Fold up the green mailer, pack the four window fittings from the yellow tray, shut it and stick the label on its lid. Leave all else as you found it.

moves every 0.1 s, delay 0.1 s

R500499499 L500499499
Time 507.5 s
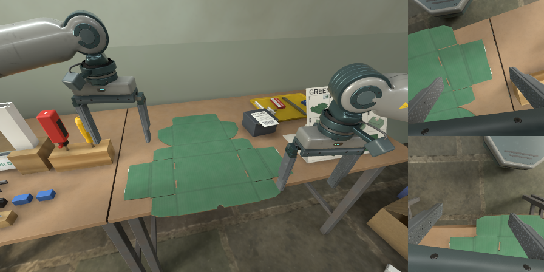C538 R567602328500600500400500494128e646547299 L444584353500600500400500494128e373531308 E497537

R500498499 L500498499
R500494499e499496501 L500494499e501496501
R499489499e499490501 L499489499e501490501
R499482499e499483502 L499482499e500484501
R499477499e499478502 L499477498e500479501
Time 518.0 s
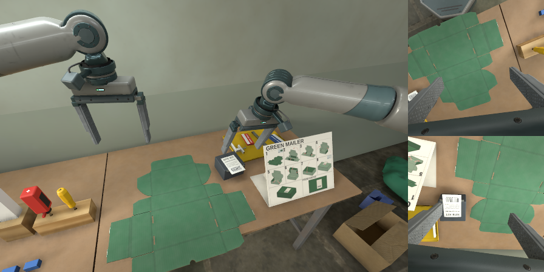C538 R534615377481597516406487468128e622551323 L444584352500600500400500494128e373530307 E497537

R508502479489502491500
R506501482490502493500
R505500485492502494500
R504499488494501496500
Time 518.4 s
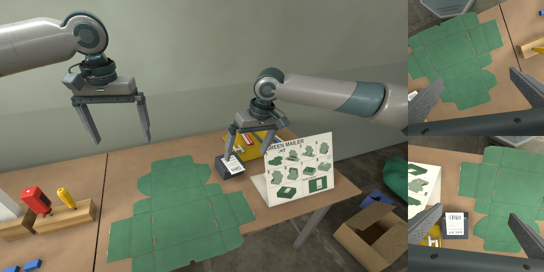C538 R537616370491600504404493472128e618550326 L444584352500600500400500494128e373530307 E497537

R503499491496500497500
R502499494497500498500
hold
hold
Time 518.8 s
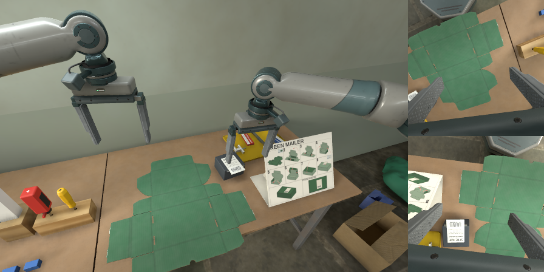C538 R537616367495600499404495472128e616549327 L444584352500600500400500494128e373530307 E497537

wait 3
R500498498
hold
hold
R501499498
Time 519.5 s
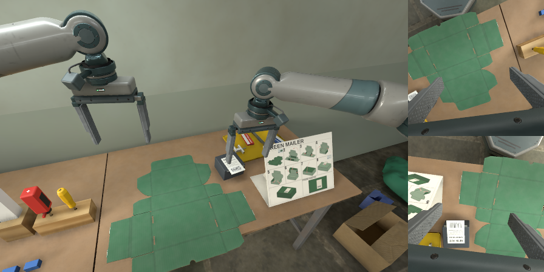C538 R537616367495600498404495473128e616549327 L444584352500600500400500494128e373530307 E497537

hold
hold
R500521499 L494520493500498500500
R499543499 L488541488500496499500
R499562498 L482559484500495499500
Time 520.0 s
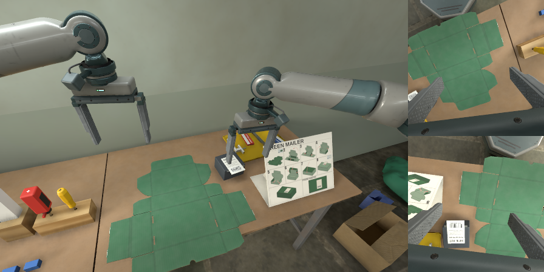C538 R538617367495600499404495473128e616550327 L443585352500600500400500494128e372531307 E497537

R499565499 L481562484501495498500
R500565499 L481562483501495498500e476533483
R501565499 L482562482500494498500
R500564499 L483561482500494499500
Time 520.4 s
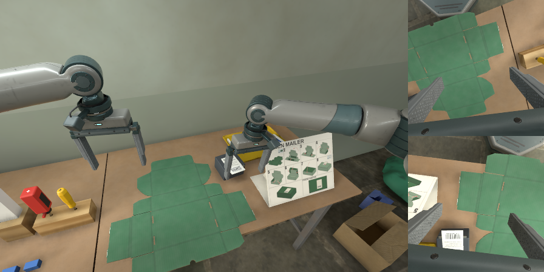C538 R538639367495600498404495473128e615562327 L437606347502600500401502488128e364543302 E497537

R500564499 L483562483500494499500
R500564499e490535500 L483562484500495499500
R500563499e490533499 L482562484501495498500
R500563499e488533499 L482562483501495499500
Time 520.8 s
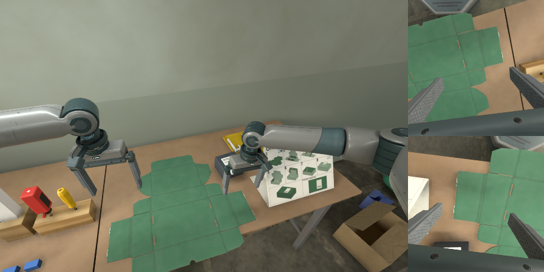C538 R537661367495600498404495473128e613575327 L431628341503600500402503481128e357554296 E497537

R501559499e488532498 L483562484501495499500
R501541499 L486562486500495499500
R501521499 L489562489500496499500
L493563492e502530497
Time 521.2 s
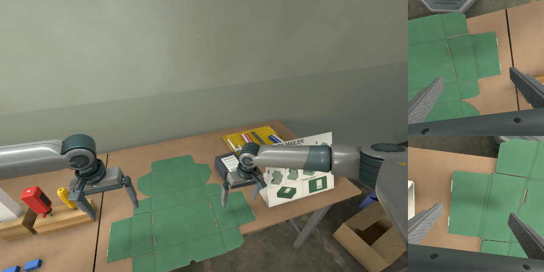C538 R538682367495600498404495472128e610585327 L425650336504600501403504475128e353565290 E497537

L496564495501499500500e505529501
L498564497e509529505
L500560498e511530506
L500542499e508522504
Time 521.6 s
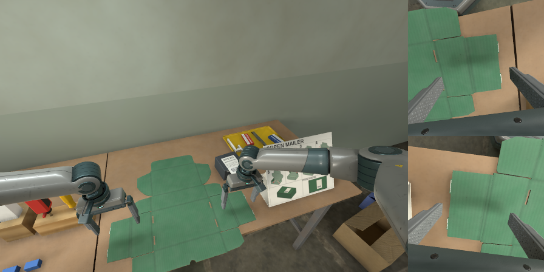C538 R538683367495600498404495473128e609586327 L423672335505600501404505473128e354575289 E497537

Le505511503
hold
hold
hold
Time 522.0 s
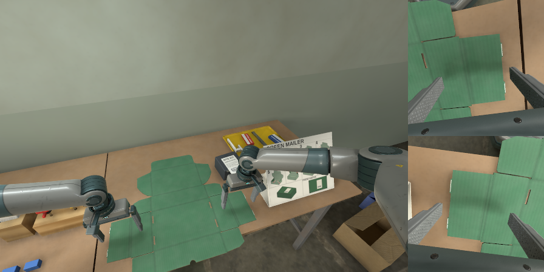C538 R538683367495600498404495473128e609586327 L423683334505600501404505473128e356580290 E497537

hold
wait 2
L501498499
hold
hold
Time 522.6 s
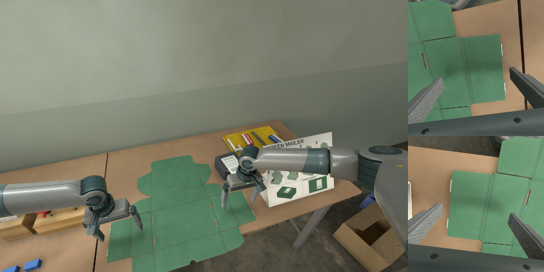C538 R538683367495600498404495473128e609586327 L423683334505600501404505473128e356580290 E497537

hold
E500502
E503518
E508544
E512567
E513572
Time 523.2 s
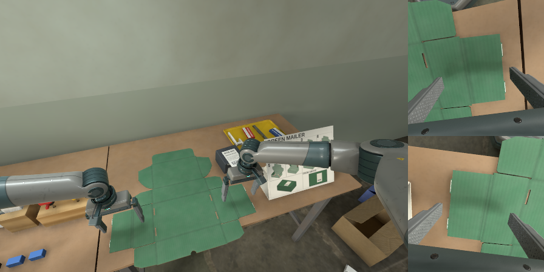C541 R539682367495600498404495474128e610585326 L424682336505600501404505474128e356579292 E497541

E509555
hold
hold
hold
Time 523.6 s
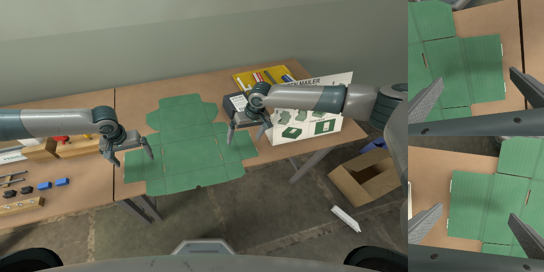C556 R545677368495600499403495478128e614580324 L429677342505600501403505478128e359574301 E500555

hold
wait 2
R500512501 L499513499
R500524502 L499525499500499500500
R499528502 L499529499
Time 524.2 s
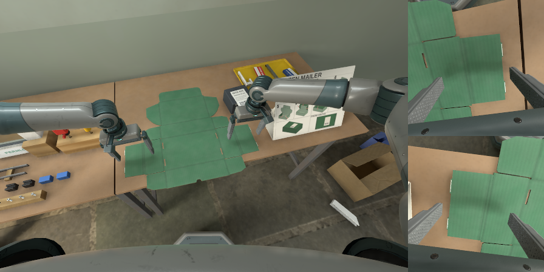C557 R545677368495600499403495478128e614580324 L429677342505600501403505478128e359574301 E500556

R500521501501500500500 L500521499
R500511500 L500510499
hold
hold
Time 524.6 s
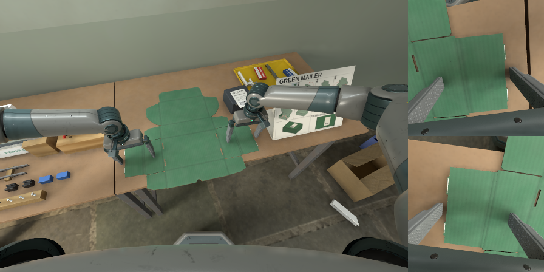C557 R545685369495600499403495478128e612584324 L429685342504600501403504477128e361579302 E500556

hold
R495501497 L506502500
R490500496 L511500501500500498500
R488500495 L512500501
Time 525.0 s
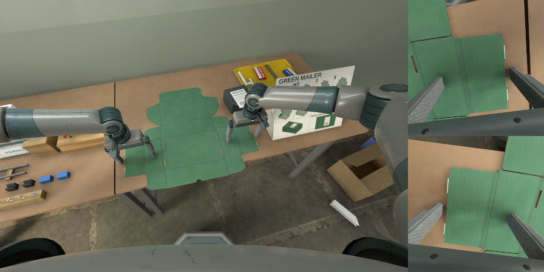C557 R545685370497600500403497478128e611584325 L429685343503600501403503477128e362579303 E500556

L511500501
R495496497 L507496500
R496491497 L507491500
R495484497e502491502 L507484500
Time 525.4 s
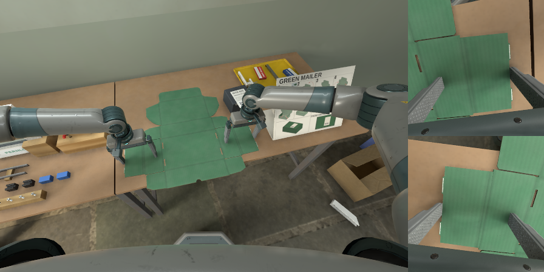C557 R543685369497600500403497478128e610585325 L431685343503600500403503477128e363579304 E500556

R493479497 L508479501
R490475496499500503500 L510475501501500497500
R487473496499500504500 L513473502501500496500e497487502
R484473495498499507500 L517472503502500493500e496487500
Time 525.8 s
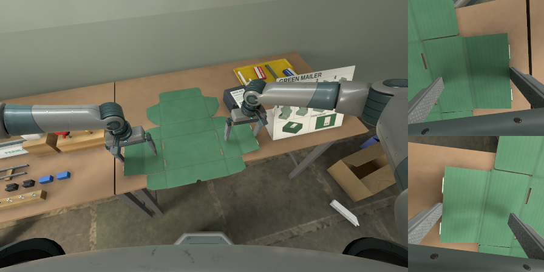C557 R542679369497600500402497478128e611581326 L431680343504600501403504477128e362577304 E500556

R483475495498499508500 L518474503502500492500
R494485497499499506500 L507484501502500494500
R507499500500500502500 L494498497500501498500
R517516503501500498500 L484515495500501502500
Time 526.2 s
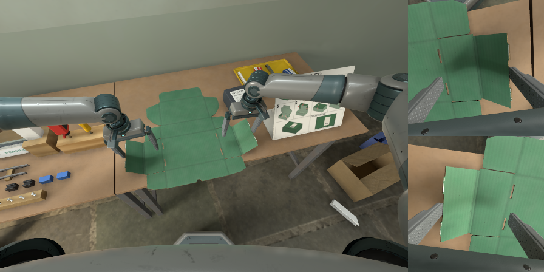C557 R538671368491600498403491478128e613578326 L435671344509600502403509477128e360573304 E500556

R519528503501500496500 L482527495499500504500
R513533501 L488533496
R506532500e491515500 L495533497
R498523498 L502523499
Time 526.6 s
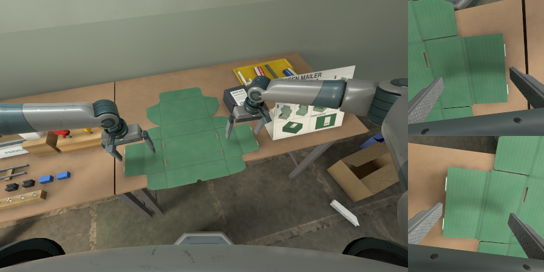C557 R544679369495600499403495478128e613581324 L430679342506600501403506477128e360576302 E500556

R495512498 L506512500
R494499498 L507498501
R496489498 L506489500
R495482498 L506482501
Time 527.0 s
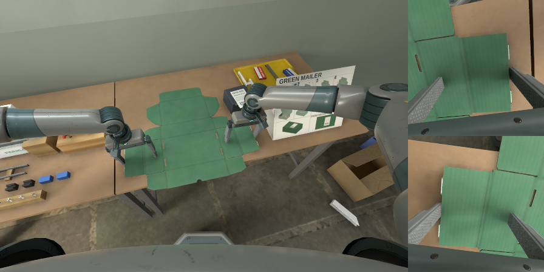C557 R543685369495600499403495478128e611584325 L431685342505600501403505477128e362579303 E500556

R493478497 L508477501e501490505
R489475496500500502500 L511475502501500499500e501488506
R485474496499500503500 L515474502501500497500e501487506
R481475495499500505500 L519475503501500495500e501492504
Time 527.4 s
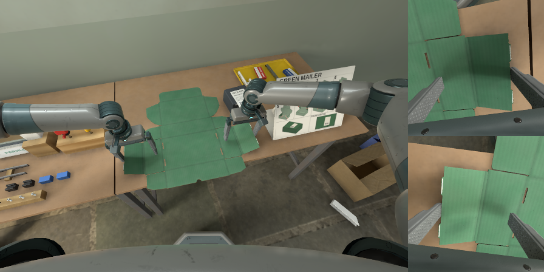C557 R541678368495600499403495478128e612581325 L432678343505600501403505477128e362576304 E500556

R477477494498500508500 L523477504502500492500e500494502
R474483493498499511500 L527483505503500489500
R471490492497499514500 L530490506504500486500
R474504493497499513500 L527503506503500487500
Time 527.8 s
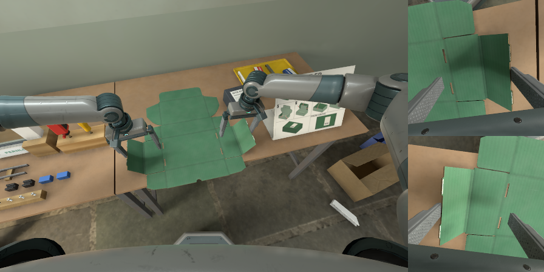C557 R535670367489599498403489478128e612578326 L439671344511599503403511477128e362573305 E500556

R478517494498500510500 L523516504502500490500
R484527495499500505500 L518526503501500495500
R487530496500500500500e483516503 L514529502500500500500
R490527497501500495500 L510527502499500505500
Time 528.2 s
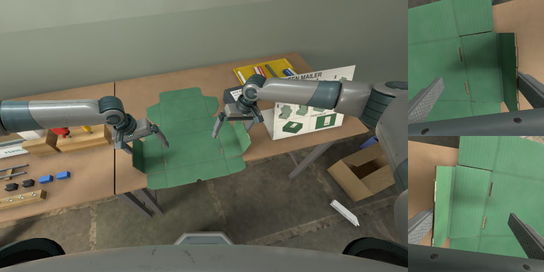C557 R527674365478597495405477478128e611584325 L447674346523597505405523478128e363577304 E500556

R492522497503500490500 L508520501499500509500
R495519498504500485500 L507507500499500509500
R497516498504500482500 L506492500499500507500
R497510498503500486500 L508481501
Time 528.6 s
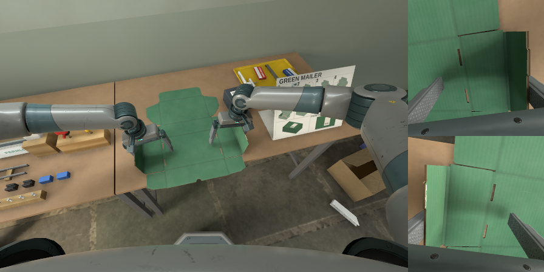C557 R525683364488599498403488478128e603587328 L449682347514599503404515477128e370582309 E500556

L510476501500500502500
L514475502e508489511
L517475503e509488512
L521477504
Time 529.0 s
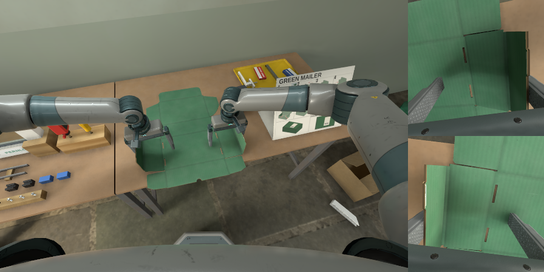C557 R525685365500600500402500478128e596586331 L451676347509600502403510477128e372579313 E500556

L524480505
L526486505
L528491506
L531495506
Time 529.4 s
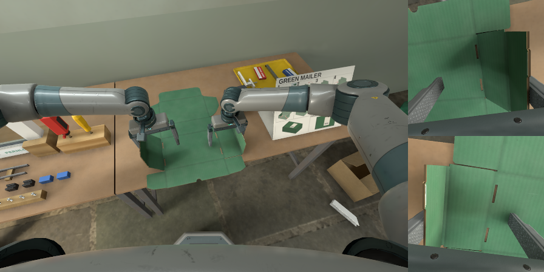C557 R524685365499600500402499478128e596587331 L457669349509600502403509477128e376576318 E500556

L528497506
L502500500
L471502493e476495484
L444503486500500500500
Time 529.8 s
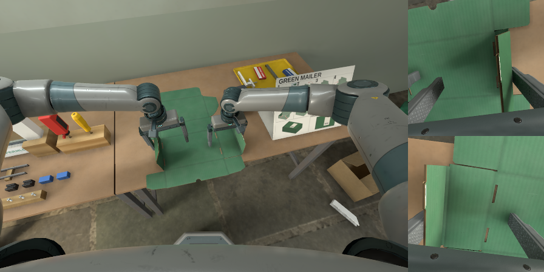C557 R524685365499600500402499478128e596587331 L465668351510600502403510478128e382577322 E500556

L437505484500500501500
L449521487499500504500
R501502499500500500500 L467540492498500507500
R501498499499500506500 L484548496498500508500e513521505
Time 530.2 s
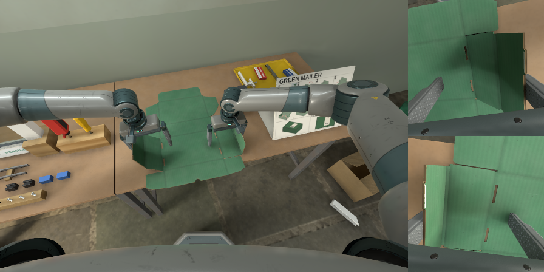C557 R524685365499600500402499478128e597587331 L447670347509600502403509477128e369575311 E500556

R502492499497500512500 L495543498498500507500
R501486499498500511500 L499526499
R499482499499500506500
R495477498501500500500
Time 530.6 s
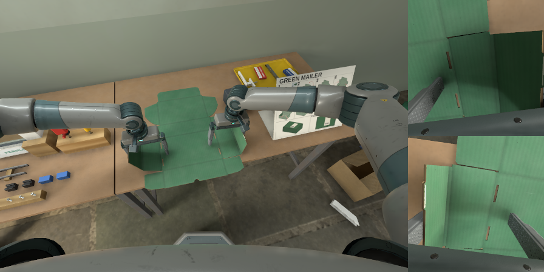C557 R524683364489599497403489478128e602587328 L443685345501600499403501477127e373581312 E500556

R493475498e495484508 L500503499
R490474497
R488475497500500499500 L500503499500500502500
R483477495
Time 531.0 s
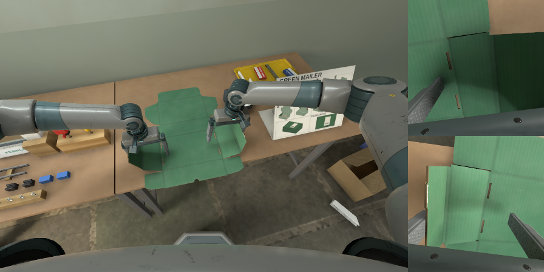C557 R522675364489599498403489478128e602582330 L443685346502600500403502477128e372581312 E500556

R479481494
R476485494
R472491493
R467496491
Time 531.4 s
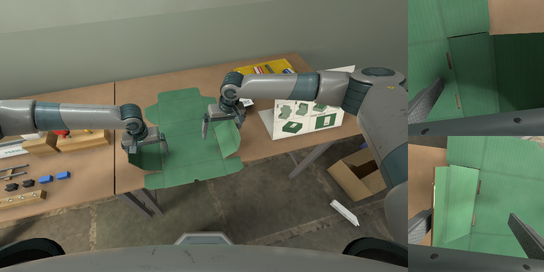C557 R516668363491600499403491479128e598579333 L443685346502600501403502477127e372581312 E500556

R468501491
R495504498
R528504505e524501491
R555503511500500501500e540496486
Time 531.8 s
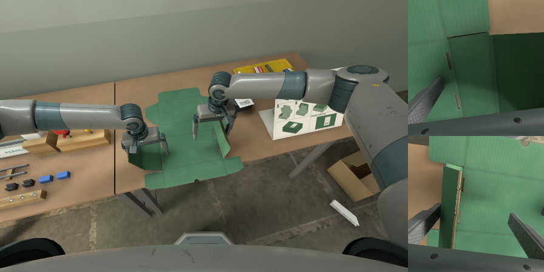C557 R508667361491600498403491478128e592580335 L443685346502600500403502477127e373581312 E500556

R563503516500500499500e541492485 L499500501
R550504530501500498500e521494493 L494486512500500499500
R531507546501500497500 L488473527501500495500
R509505557 L483470545
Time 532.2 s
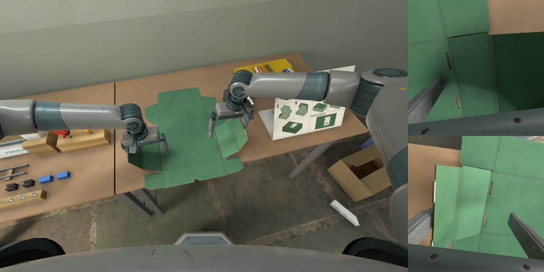C557 R526669367491600498403491478128e604578330 L442685346502600500403502478128e372581312 E500556

R494504559 L482480554501500496500
R480512550 L482492560e515493515
R473523537 L483499558
R477522521 L488500541
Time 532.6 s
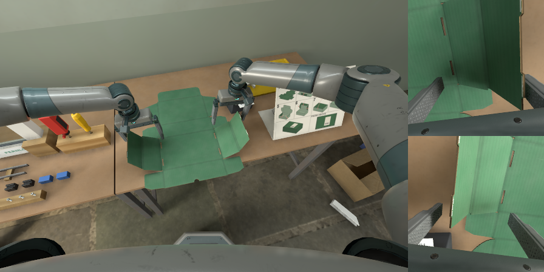C557 R527671386493600498403493478128e594579334 L437677363507600501403507478128e371576313 E500556

L494499520
L498498504
hold
hold
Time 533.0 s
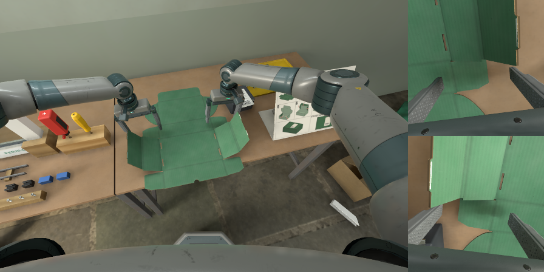C557 R521678391493600498403493478128e584583335 L434678373508600501403508478128e375576315 E500556

hold
hold
L501500499
R501500499 L501500498
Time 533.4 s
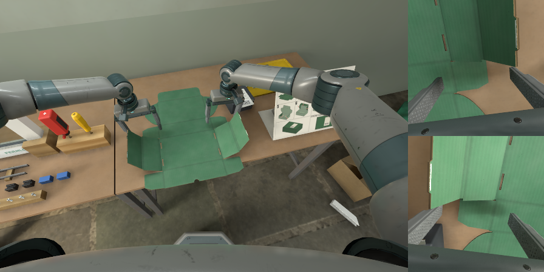C557 R521678391493600499403493478128e584583335 L433678374507600501403507478128e375576316 E500556

hold
hold
hold
R500499499500500500460 L501499499500500500460
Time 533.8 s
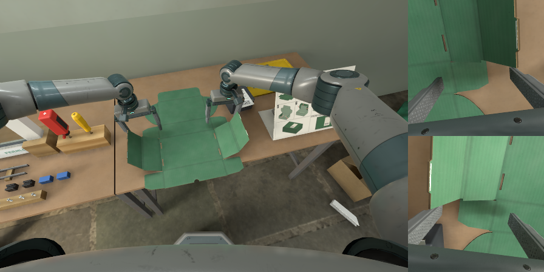C557 R521678391493600499403493478128e584583335 L433678373507600501403507478128e375576316 E500556

R500499499500500500460 L501499499500500500460
R500499499500500500460 L501499499500500500460
R501499499500500500472 L501499499500500500472
hold
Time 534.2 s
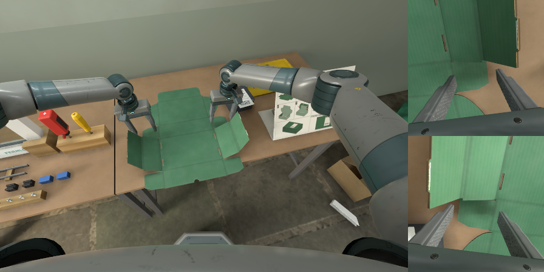C557 R521678391493600499403493478074e584583335 L433678373507600501403507478076e375576316 E500556

hold
R502499500 L500501500
R508499507 L501513502500500502500
R514501512 L502525504500501502500
R510513511 L506525504500501502500
